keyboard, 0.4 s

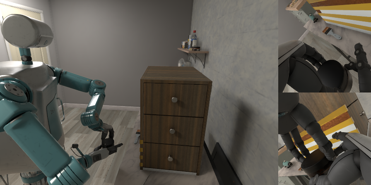R -187 560 771, 7 22 97, 99 -10 -5, 82, tips 17 19 124, 27 140 102, 2 93 126. L -178 533 776, 1 100 1, -36 2 -93, 62, tips 21 -8 125, 19 -86 125, 3 -84 125. Camera 667, 0 30 95, 100 0 0

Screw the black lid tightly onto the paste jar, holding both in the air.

R> z14 thumb -9 -61 4 index -5 -22 16 middle -3 47 3 L> w1 x14 thumb -1 0 0 index 0 1 0
